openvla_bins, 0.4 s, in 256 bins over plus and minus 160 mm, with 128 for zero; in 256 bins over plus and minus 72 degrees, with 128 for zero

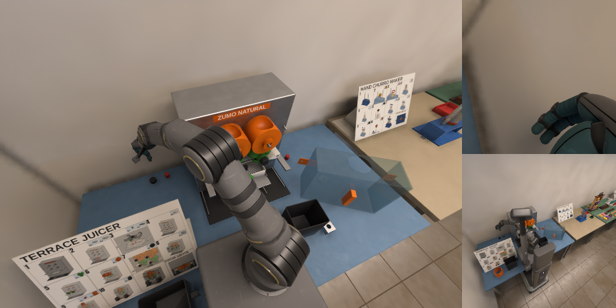R -351 7 740, -5 61 79, -81 -48 32, 46, tips 13 10 104, 18 69 105, 3 68 105. Base. Camera 786, 0 -64 -77

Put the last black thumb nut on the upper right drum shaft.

110 173 184 128 125 126 146 128 128 128 128 128 128 128 128 128 128 128 128
